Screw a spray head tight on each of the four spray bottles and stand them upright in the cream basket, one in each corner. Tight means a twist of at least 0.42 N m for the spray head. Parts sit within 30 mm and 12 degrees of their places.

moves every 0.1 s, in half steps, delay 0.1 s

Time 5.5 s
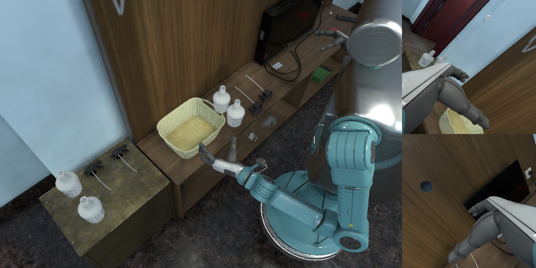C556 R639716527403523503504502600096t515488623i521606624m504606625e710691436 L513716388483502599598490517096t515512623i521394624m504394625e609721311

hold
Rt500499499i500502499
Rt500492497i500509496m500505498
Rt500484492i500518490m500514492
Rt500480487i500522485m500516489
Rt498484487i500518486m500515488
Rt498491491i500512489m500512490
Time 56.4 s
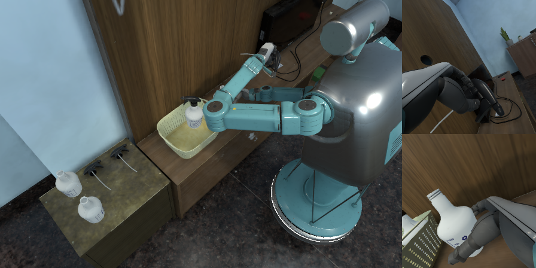C556 R532796508417530453451500587096t515488623i521604624m504606625e645756485 L582726512545575548475562426028t515476624i521433625m505432625e513707412

R473510483t500506500i500491500m500488500e458478493 L500500500
R488504492t500502500i500488500m500488500
Rt500503500i500488500m500488500
Ri500501500m500497500
Rt500512502i500500501m500501500
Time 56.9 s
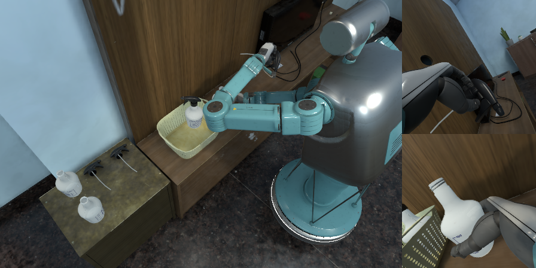C556 R525799504417530454451500587077t515496624i521588625m504587625e636752482 L582726512545575548475563426028t515476624i521433625m505432625e514707412

Rt500520502i500494501m500499500
R500496503t501523500i500486500m500494499
R499474506t501519500i500485500m500492499e528514518 L503496500500500497500
R502452506502502499500i499485500m500491499e553522539 L509490498498500491500
R519444508506512501500e572522553 L519478495498500478500
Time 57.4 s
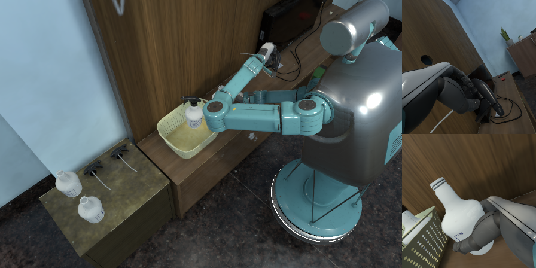C556 R525796505417531454451500587069t515505625i521589626m504588625e638753484 L583726512545575548475563426028t515476624i521433625m505432625e514708412

R537444516511524504500m500493499e575518547 L528464493497498468500
R556452524514526507500e576524510 L531458490498498463500
R569454534516526513500e572530472 L531458490497500461500t502487497m500506498
R581460548520526518500e574526468 L527460488497500461500
R586462554521526522500e573514497 L525464490497500461500
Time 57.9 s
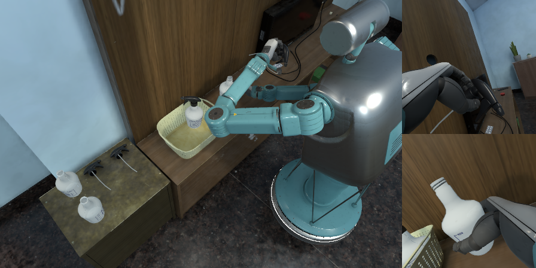C556 R536783511409530473469489594067t515505625i521587626m504587625e657759490 L590716510564561547494565425028t515476624i521433625m505432625e516716411

R586466554519524523500e571504520 L522470492495500463500
R584468552517522524500e565500522 L518474493495500463500
R580472551516518526500e556496521 L513480494497500461500
R575476547515518524500e546492524 L510486497497500461500
R570482544513516523500e537492524 L509494498495500463500
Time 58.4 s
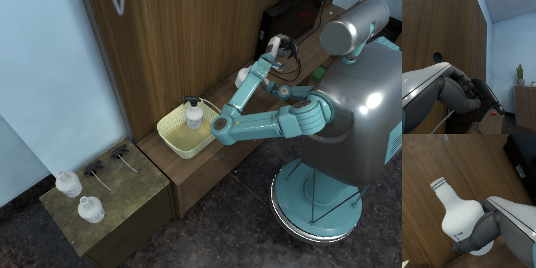C556 R558773526401513498494469595067t515505625i521587626m504587625e675761493 L596707508582536545516561422028t516476624i521433625m505433625e523730410

R563484539512514521500e531492519 L504500499496500464500
R553488534510512518500e521494514 L501504502496500470500
R540490527509510514500e513494510 L500506503498500478500
R523496515504506507500e507498505 L500506503498500488500
hold
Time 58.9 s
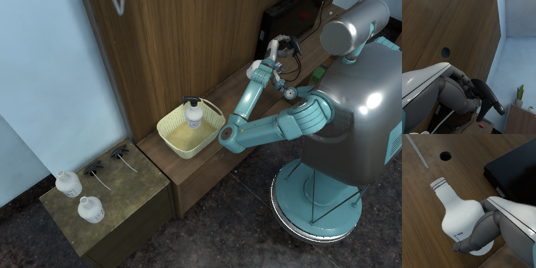C556 R574769537401495510511459591067t515505625i521587626m504587625e683759498 L597706508589512544533551420028t516476624i521433625m505433625e532740408

hold
R498500501
Rt500517500i500489500m500494500
hold
R502498499 L498504504503500500500
R503494497 L496510511504500502500
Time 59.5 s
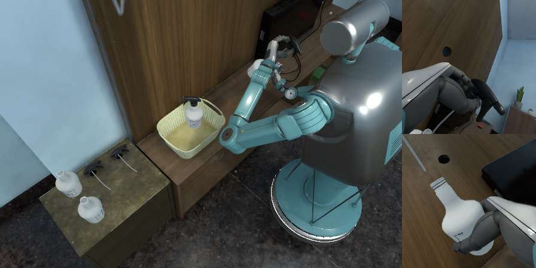C556 R575768537401494511513460591067t515505625i521587626m504587625e683759498 L597707508589511544534550420028t516476624i521433625m505433625e532741408

R505492496 L494524515504500502500
R505488493 L491538515
R505484491 L486550517
R507480489 L482556520
R508478491 L481558524t501486497
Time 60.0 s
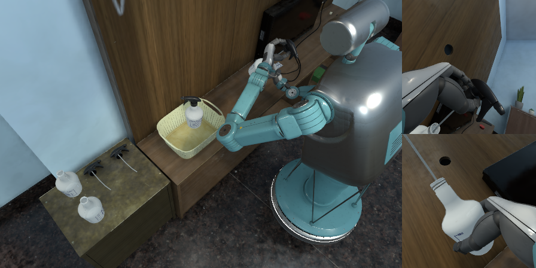C556 R576766536401494511513460591067t515505625i521587626m504587625e686759497 L595714511589510545533552422028t516476624i521433625m505433625e528736409

R508478491 L482558525t501484496i499509497m500507497
R507480489 L482554525t501482495i499511497m500508497
R505482491 L483548524t501481495
R505488493 L488534517
L495516507
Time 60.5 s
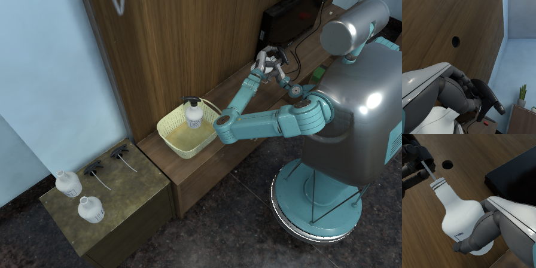C556 R578760533401494511513460591067t515505625i521587626m504587625e690759495 L590729518589510544533552422028t516476624i521433625m504433625e525731414

R500498500 Lt501484496i500509498m500506498
Lt500487497i500507498m500505498
hold
L498502501
L498508504502502496500
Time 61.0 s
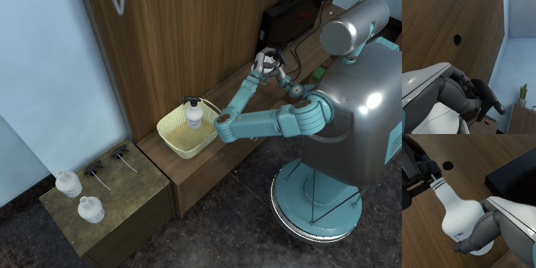C556 R578759533401494511513460591067t515505625i521587626m504587625e690759495 L590731519589511545533552421028t516476624i521433625m504433625e526730415

L497512505503504495500
L495514507
L494514508
L495514507
R500500500503494497500 L497510505498502501500
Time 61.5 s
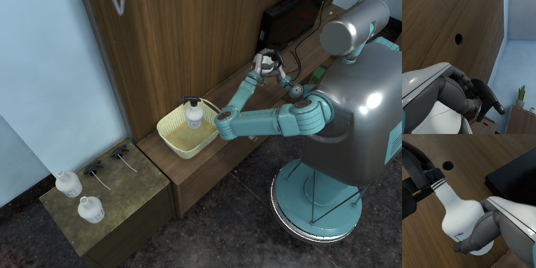C556 R578759533401494511513460591067t515505625i521587626m504587625e690759495 L589734520590508543533553422028t516476624i521433625m504433625e526730418

R498498501508482491500 L498504504498504504500
R498498501510474487500 L500500503498506504500
R500498500510470484500 L498500501495508504500
R500498500510470484500 L498500501495508504500
R498498501511470486500 L500500503498508504500
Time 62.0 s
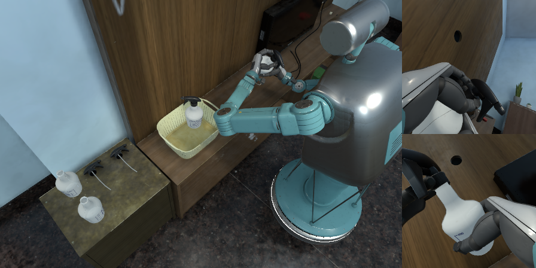C556 R578760533400502494494454588067t515505625i521587626m504587626e694754504 L588735521591511539528552419028t516476624i521433625m504433624e525726420

R500498503511470486500 L501502502498508504500t500486497m500506498
R500498503511470486500 L498500501497506505500t500483496i500509498
R498498501510470484500 L498500501497506505500t500487497i500507498
R498498501510472484500 L498500501497508503500
R498498501511472486500 L501500502497508503500t500486496
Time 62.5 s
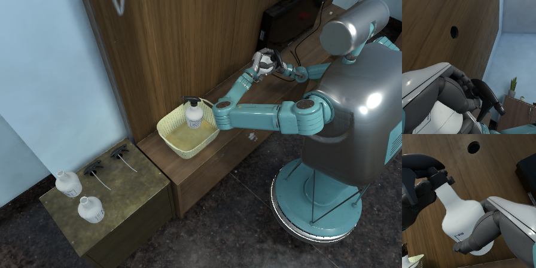C556 R578760532407517468464448577067t514505625i521587626m504587626e697743520 L588735521593515533521551417028t516476624i521433625m504433624e523721423

R498498501511470486500 L501500502498508504500t500483496i499509498
R498498501510470484500 L501500502498508504500t500487497i499507499
R498498501510470484500t502516500 L501500502495508504500
R498498501510470484500 L501500502495508504500
R498498501510470484500 L500500503498508504500
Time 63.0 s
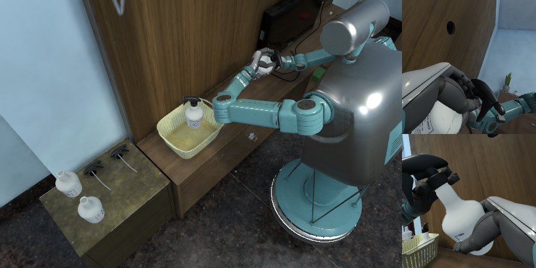C556 R578760531422533447438448559067t514505625i521587626m504587626e693728534 L588735521595519525513549414028t516476624i521433625m504433624e522715427

R498498501508478488500 L498500501498506504500t500485496i500508497
R500498500505490493500 L500500500t500487497i500507498
hold
hold
hold
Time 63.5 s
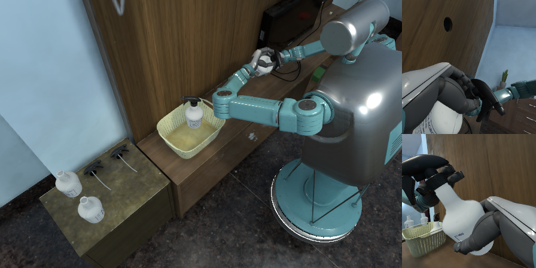C556 R578761531434543438426450545067t514505625i521587626m504587626e688720540 L588735521595522521509548413028t516476624i521433625m504433624e522712429

Rt504528498i499482499m500490499 Lt500493499i500503499m500503499
Rt504535496i499477498m500488498 L497500500t500501500i500501500m500501500
Rt505538494i500473496m500484497 Li500499500m500499500
Rt505538493i500474496 L494500499t500501500i500498500m500498500
R499504498499502496500 L475498492500500503500t500501500i500498500m500497500
R500510497499508493500 L450496484499500506500t500502500i500497500m500497500
R501522492500516487500 L437496474498500517500t499506500i500493500m500493500
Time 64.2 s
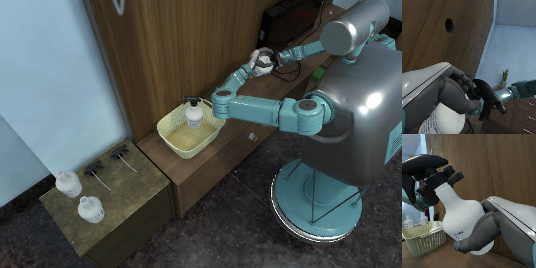C556 R578762531434544440426452547062t516507625i521584625m504585625e689720540 L582735519595524521508548413034t516479624i521430625m504430625e520710427

R501534486501524479500 L437498467499498527500i500493500m500493500
R500536482501528476500 L441502466498498530500
R501536476501528476500 L446510469498498530500
R501534473501526476500 L454512473501500530500i500499500
R504534476501526476500t502537493i499477497m500487498 L459512472503500529500
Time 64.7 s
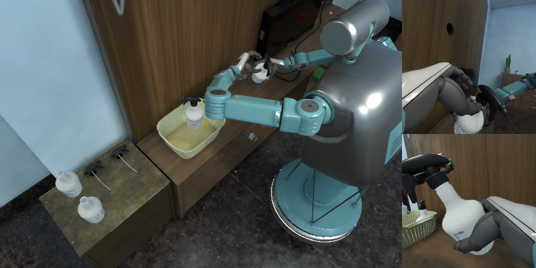C556 R578770526432557454430466562062t516507625i521584625m504584625e696731531 L568737511586545523498548412046t515484624i521423625m504423625e514700418

R505532481501528476500 L463514474502496527500
R504532479501530476500 L467514473499492527500
R502528477501530476500 L471516474493486524500
R500526474499528477500 L475520476487480519500
R498522473501526479500 L485522476484474515500
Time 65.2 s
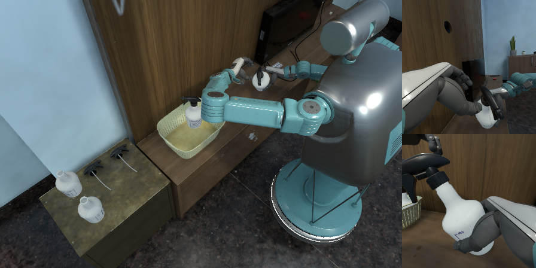C556 R579779521437572472442480578062t516507624i520584625m504584625e696753505 L559742504571565527494544411047t515484624i521422625m504423625e510692409

R498520473501524479500 L493518475486470514500
R497518471501522479500t501537494 L497518471490470516500
R498518473500522482500 L500518472490468516500t500497500i500502500m500502500
R499510483501514489500 L500512482475452497500t500495500i500504500m500504500
R499504493 L501504494457434476500i500504500
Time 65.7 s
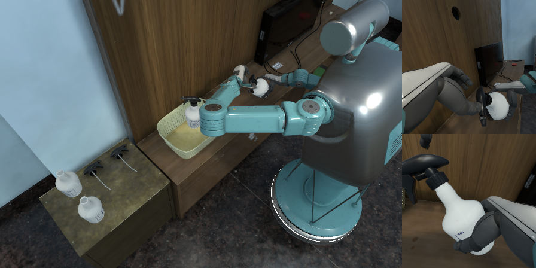C556 R579785514446583484457489589062t515507624i520584625m504585625e687762486 L556747498553577536516533407044t515483624i521423625m504424625e509694396

L500502500448424465500t500496500i500502500m500501500
L500502500447422463500t501485497i500509498m500504499
L499502498448422465500t500498500i500502500m500501500
L500502500451428468500t501489498i500508499m500505500e508482566
L500500500468454480500t499507501i500497501m500500501
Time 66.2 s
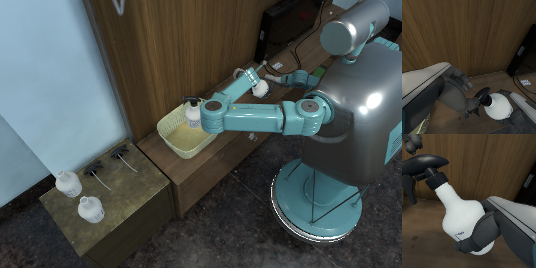C556 R579785514447583485457489590062t515507624i520584625m504585625e686762484 L557748497553577537576478439029t516473623i521431624m504428624e510697402

Lm500499501
Li500495501
hold
hold
hold
L508514509496500498500
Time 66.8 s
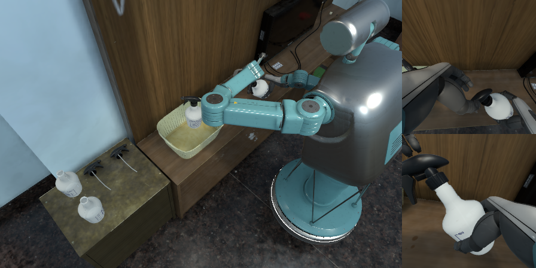C556 R579785514447583485457489590062t515507624i520584625m504585625e686762484 L557748497552577537582468452036t515478624i521428625m504428625e510694408

L517528517495500497500t500497500i500503500m500503500
L521534516t500495500i500505500m500505500
L520530512i500505500m500505500
L514518507t500496500i500505500m500506500
L504506505503504500500t500497500i500505500m500506500
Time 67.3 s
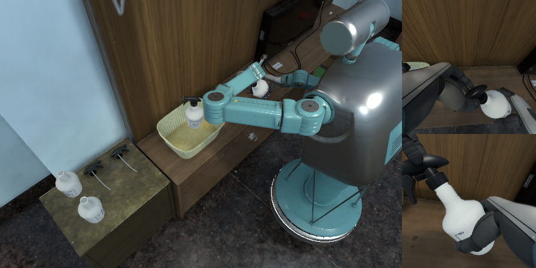C556 R579785514447583485457489590062t515507624i520584625m504585625e686762484 L561754501553577535581466453026t515474624i521433625m504433626e512698414

R500500500496496498500 L498500501516524510500t500497500i500505500m500506500
R500500500492490496500 L500500500532546520500t500497500i500505500m500506500e490506459
R498500501491486495500 L500500500546564527500t500501500i500501500m500506500
R498498501489486493500 L500500500553574534500m500506499
R500498500488486492500 L500500500556580537500t500493499i500506499m500502499
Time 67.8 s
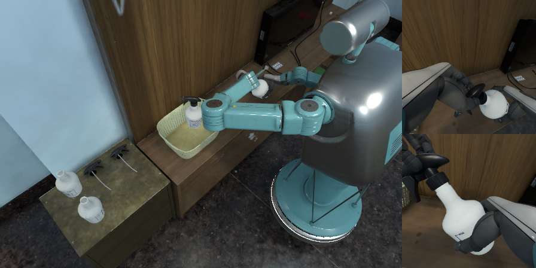C556 R579785514451584477450495587062t514507624i520584625m504585625e686761489 L561755501554577535560494420019t516473624i521437626m504442626e511700407

R500500500488484492500 L500502500558580536500t501477493i499516495m500505497
R498500501489484493500 L500500500558580536500t503465486i499524490m501509495
R500500503489484493500 L502500499556582534500t504462483i499526488m501511494
R500500503488484492500 L503498500556582534500i498527488m501512494e505508532
R500500503488484492500 L503498500555582535500i498526488
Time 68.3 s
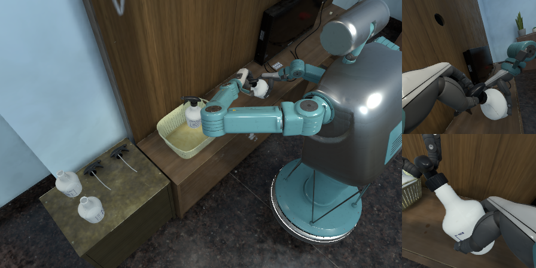C556 R579785513461584462438507578062t514507624i521584625m504585625e685758499 L561755502553577535485550415015t515470624i520439625m504443625e510702402

R500500500488484492500 L502500499555580535500
R501500502489484493500 L503498500555580535500
R500502503489484493500 L503500500555582535500
R498500501486484493500 L503498500556582537500
R500500500486486493500 L502498499556580537500
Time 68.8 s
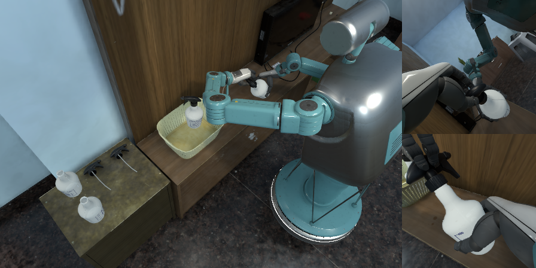C556 R580785513474581448428519567062t514507624i521584625m504585625e682755508 L561755502553577535423561484014t515470624i523439625m505443625e515705417

R500500500489486493500 L502498499555580535500
R500500500489484493500 L502498499555582535500t506462482
R500500500488484495500 L502498499556582537500
R498500501488484495500 L502500499556580537500
R498500501489484493500 L502500499556580537500
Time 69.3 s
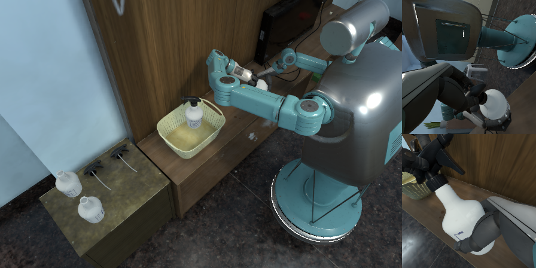C556 R580785512487577437421531553062t515507624i520584625m504584625e677752514 L562755502554576536429519567014t515470624i523439625m505443625e523701436

R500500500489484493500 L502500499554580538500e511452522
R500500500489484493500 L500500500554580538500
R500500500489484493500 L499500498555580535500
R498500501489484493500 L499500498555580535500
R500500500489484493500 L499500498556580537500
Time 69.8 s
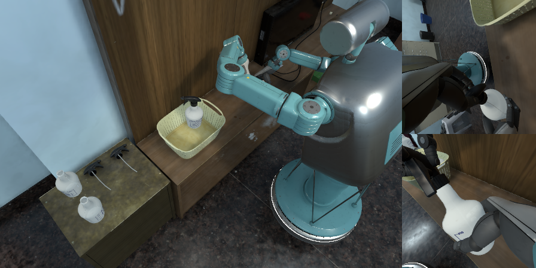C556 R580785512502570429417541538062t515507624i520584625m504584625e670749518 L562755501554577535497460592014t515470624i523439625m505443625e526690441

R500500500489484493500 L500500500556580537500e485458479
R500500500489484493500 L500500500556580537500
R498500501489484493500 L499500498556580537500
R500500500489484493500 L499500498556578534500t507463482
R500502500489484493500 L498498501556578534500
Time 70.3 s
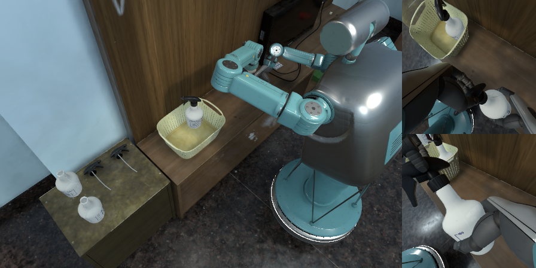C556 R581784512519561423415550519062t515507624i520584625m504584625e661745520 L562755501554577535573437527014t518470624i522438626m505444625e520680432

R499502498491486492500t501537493i500477497m501487498 L500498500549570532500
R500502500492488494500 L500498500543560527500t500463482i497528487m500508496e482496466
R500502500493490495500 L498498501532546520500t495463483i498529487m500505498
R502500499493492495500 L498498501524534514500
L500498500518522509500t490464483i499529487m500501499
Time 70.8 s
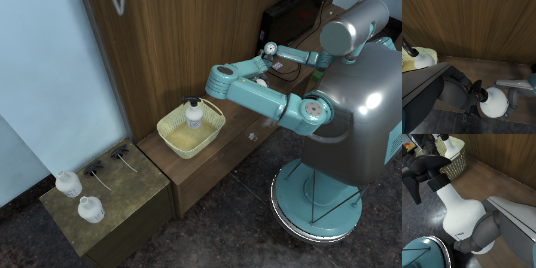C556 R581784512528555421416554508061t515508624i521584625m505584625e654742521 L562755501554577534584456468010t528468623i519436626m505449623e516680424

R499502498497496497500 L500498500511512507500
L498498501507506502500t487466483
hold
L500498500503504500500t486466484m500502500
Lt485466484
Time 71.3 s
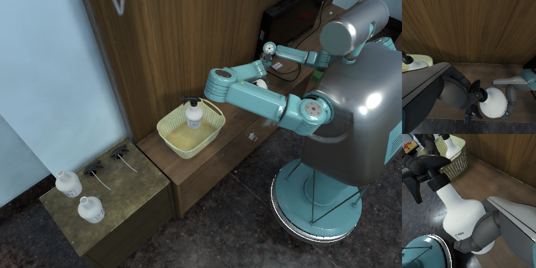C556 R581784512529554421417555507061t515508624i521584625m505584625e654742521 L561756501553577535583460462010t528467623i518435626m505449623e515681423

L501498502503504500500t484466483
hold
Lt483466483
hold
hold
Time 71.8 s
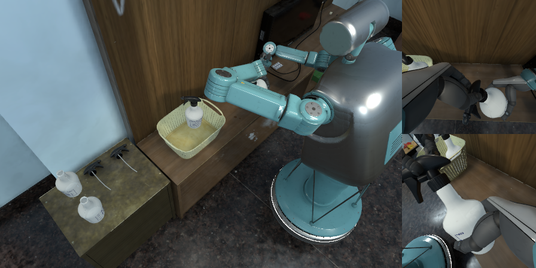C556 R581784512529554421417555507061t515508624i521584625m505584625e654742521 L561755501553577535583460462011t526467624i518435626m504448624e515681423

R502500499 Lt483466482i501531486
hold
hold
L501496502
hold
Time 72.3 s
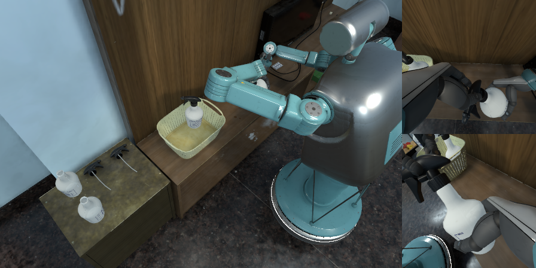C556 R581784512529555421417555507060t515509624i521584625m505584625e654742521 L561755501553577535583460462012t525468624i520435626m504448624e515681423

hold
hold
Rt500531495i500480498m500488498 L500498500487480490500t490481494i500516495m500501500
Rt500528496i500481498m500489498 L500498500469454478500t501500500i500501500m500501500
Rt500526497i500482499m500490499 L500500500463444474500t501501500i500499500m500500499
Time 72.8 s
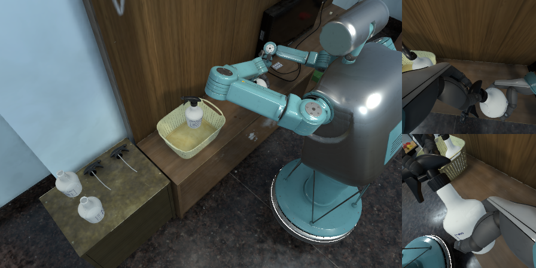C556 R581784512529554421417555507060t515509624i521583625m505584625e654742521 L562755501553577535585453476014t523469624i520435626m504446625e516680425

Rt500525497i500483499 L499500498462444472500t493493499i501506498m500501500
Rt501524498i500484499m500491499 L499500498464450475500t493481495i500513496m500504498e517496527
L500500500468456480500t497472491i500517494m501508497
Rt501523498 L500500500476468486500t502469489i499517494m501512495
Rt501518499i500488500m500493499 L500502500484478490500t504469488i499515494m501513494
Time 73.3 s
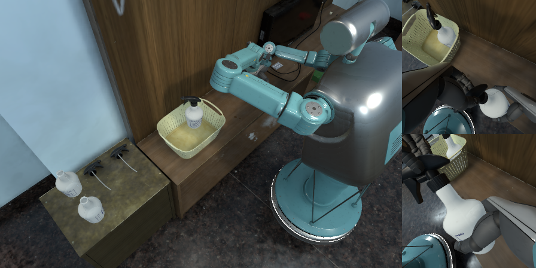C556 R581784512531553421417556505061t514508624i521584625m505584626e653741521 L562755501554577535570436532015t516471625i521440625m504442626e520679432

R500500500t500506500i500496500m500498500 Lt506469488
Rt500499500i500501500m500501500 L500500500499496498500t507469488i499514495
Rm500501500
Rt501500500i500501500m500502500 Lt508469488
Rt501500500i500501500m500502500
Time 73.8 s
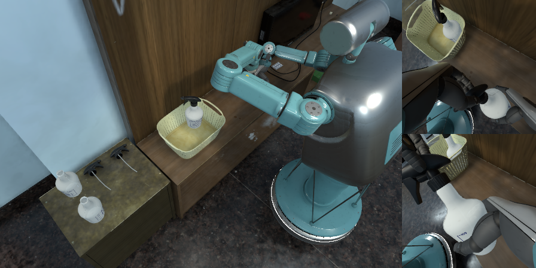C556 R581784512531553421417556505067t514504624i521587625m505586626e653741521 L562755501554577535566436539015t517470625i521440625m504442626e521680434

Rt501497500i500504500m500505499
Rt501491500i500510500m500510499
Rt501485499i499516499m499514500 Lt506470488
Rt501484497i499514498m499515500
Rt501492499i500509498 Lt500471489i500517493m500510495
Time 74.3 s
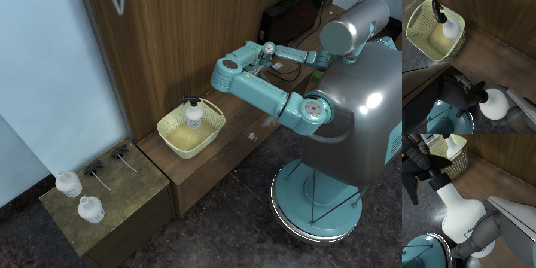C556 R581784512531553421417556505095t515491623i521603625m505600626e653741521 L562755501554577535566436539012t525469625i520438626m504446625e521680434

Rt500499500i500502500
Rt500504501i500498501m500497500
Rt500510502i500492502m500494500
Ri500493502 L500500500496494498500
Rt500500501i500501499m500502500 L500500500475466485500
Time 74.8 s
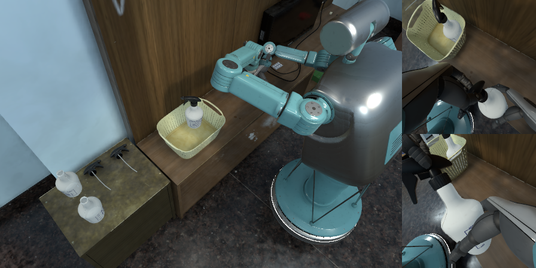C556 R581784512530553421417555506096t514490623i521604625m504602625e653741521 L562755501553577535566436540011t526468625i521438626m503447625e521680434

Rt500494499i500506498m500506500 L500500500455434470500t497472489i499519493m501507496
Rt500492498i500506498m500506499 L501500502444420463500
R498498501t500493498i500505498m500505499 L500500500443418462500
R495492512t500495498i500504498m500504498 L500500500444418463500
R492484525t500493496i500506496m500507496 L500500500442418464500t496472489
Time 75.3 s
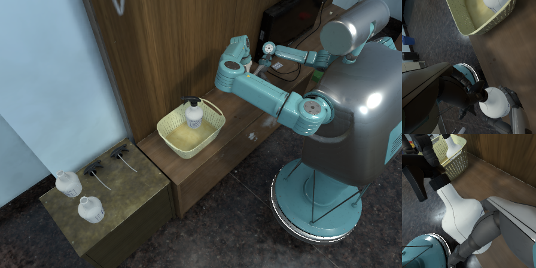C556 R581784512531553421417556505096t515483621i521611622m504608625e653741521 L562755501554577535506455589011t526468625i519438625m503447625e525686440

R488478533t500492495i500506496m500508495 L501500502443418462500
R486474537t500495496i500504497 L500500500443418462500
R485472538t500498498 L499500498443418462500
R483472542t500501500 L500500500442418464500e481532467
R483472545 L500500500442418464500t495472489m502508496
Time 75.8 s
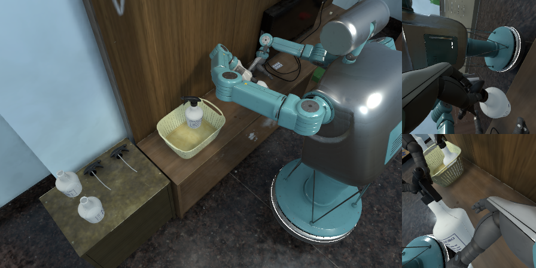C556 R578778522530553421417556505096t515476617i521617618m504617619e647735524 L562755501554577535432514572011t525468625i519437625m503446625e525699439

R485472541 L500500500443418462500
R490482526 L500500500443416462500
L500500497443416462500
R500500500 L500498497444418463500e466504417
L500498500444418463500
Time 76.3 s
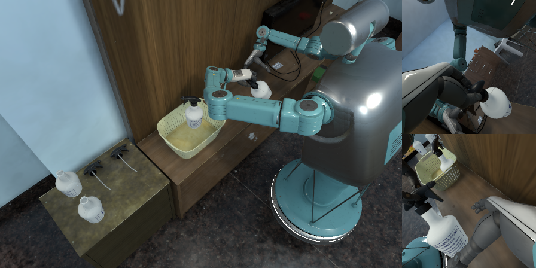C556 R575773529530553421417556505096t515477617i521617618m504617619e639727527 L562755501553577535421560488012t525468625i519438625m505446625e517705423

L500498500443418462500
L502500499443416462500t494472489i501518494m500509495
L502500499444416463500
L502498499444418463500
L500498500442418464500
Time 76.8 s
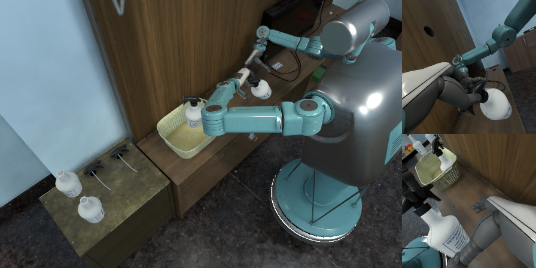C556 R575773528530553421417556505096t515477617i521617618m504617619e639727527 L562755501554577535484550415012t523468625i521437626m504445625e511704404

L500500500442418464500
L499502498442418464500m501512494
L497498497445424468500
R500498503 L488482492464456488500
R498498504 L473464483485492510500
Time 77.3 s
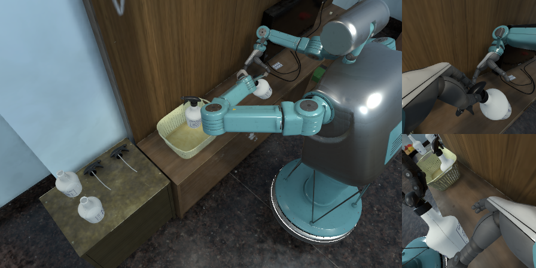C556 R575773529530553421417556505096t515477617i521617618m504617619e639727527 L562754501554577534556497417013t523468625i521437626m504444626e511702404

R497498503503500500500 L458446475492514525500
R498500501503502500500 L448434465492522528500
R498502501 L443428459490524529500e496408451
R497502500 L439428454491524530500e502418442
L438430450490524529500e506432435
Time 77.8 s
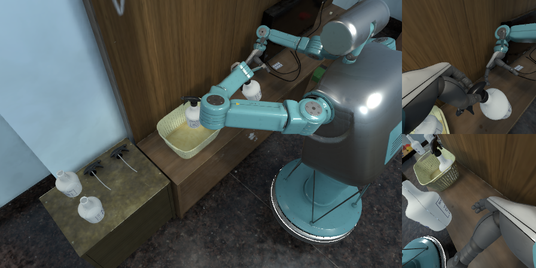C556 R574773529530554421417555507096t515477617i521617618m504617619e639726527 L548739491538590521545501411013t523468625i521437626m505444626e509683397

R499500498 L437434445492524528500
L436438441492524528500
L437446438490524529500
R502500499500498500500 L438452437490526529500
R503498497 L441460437489526527500
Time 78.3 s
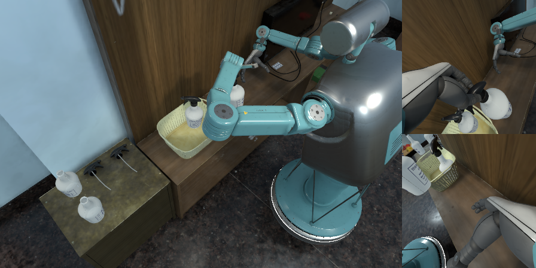C556 R574773529530554421417555507096t515477617i521617618m504617619e639726527 L531723475516598507523503403013t523468625i521437626m505444626e512673379

R502496499497500500500 L449472444491522523500
R502496499497500500500 L460480455492516519500t497472488
L477490472496510511500
L492498491498504504500
hold
